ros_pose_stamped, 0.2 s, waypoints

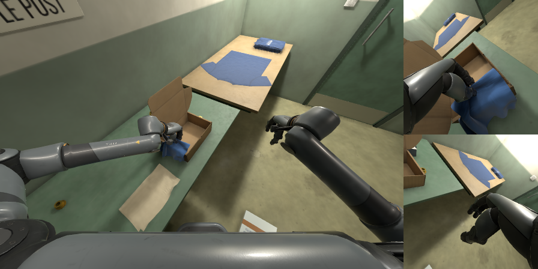R 472 -295 236, 2 0 -100, 99 -14 2, 50, tips 17 13 124, 27 80 125, 6 80 124, -16 80 121. L 537 128 113, -1 0 -100, -85 53 1, 0, tips 16 -37 124, 24 -54 125, 6 -53 126, -13 -49 122. Base. Head 0 52. Camera 125 0 687, 61 0 -79, 0 -100 0
right_pose: {position: {x: 0.4720, y: -0.2947, z: 0.2358}, orientation: {x: 0.756, y: 0.655, z: 0.007, w: 0.004}}
right_gripper: {position: 0.0499}
right_thumb: {thumb_x: 0.0168, thumb_y: 0.0135, thumb_z: 0.1238}
right_index: {index_x: 0.0265, index_y: 0.0797, index_z: 0.1246}
right_middle: {middle_x: 0.0056, middle_y: 0.0800, middle_z: 0.1245}
right_ring: {ring_x: -0.0156, ring_y: 0.0802, ring_z: 0.1210}
left_pose: {position: {x: 0.5366, y: 0.1282, z: 0.1132}, orientation: {x: 0.486, y: -0.874, z: -0.001, w: 0.004}}
left_gripper: {position: 0.0000}
left_thumb: {thumb_x: 0.0158, thumb_y: -0.0369, thumb_z: 0.1238}
left_index: {index_x: 0.0241, index_y: -0.0536, index_z: 0.1253}
left_middle: {middle_x: 0.0056, middle_y: -0.0530, middle_z: 0.1256}
left_ring: {ring_x: -0.0127, ring_y: -0.0485, ring_z: 0.1215}
base: {forward: 0.0000, left: 0.0000, turn_left: 0.000}
head: {pan: 0.001, tilt: 0.909}

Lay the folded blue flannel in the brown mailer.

right_pose: {position: {x: 0.4721, y: -0.2949, z: 0.2351}, orientation: {x: 0.756, y: 0.655, z: 0.008, w: 0.004}}
right_gripper: {position: 0.0498}
right_thumb: {thumb_x: 0.0169, thumb_y: 0.0130, thumb_z: 0.1236}
right_index: {index_x: 0.0264, index_y: 0.0798, index_z: 0.1246}
right_middle: {middle_x: 0.0056, middle_y: 0.0802, middle_z: 0.1244}
right_ring: {ring_x: -0.0160, ring_y: 0.0806, ring_z: 0.1209}
left_pose: {position: {x: 0.5666, y: 0.1133, z: 0.0982}, orientation: {x: 0.485, y: -0.875, z: -0.003, w: -0.002}}
left_thumb: {thumb_x: 0.0221, thumb_y: -0.0730, thumb_z: 0.1054}
left_index: {index_x: 0.0218, index_y: -0.0324, index_z: 0.1142}
left_middle: {middle_x: 0.0056, middle_y: -0.0400, middle_z: 0.1187}
left_ring: {ring_x: -0.0122, ring_y: -0.0480, ring_z: 0.1213}
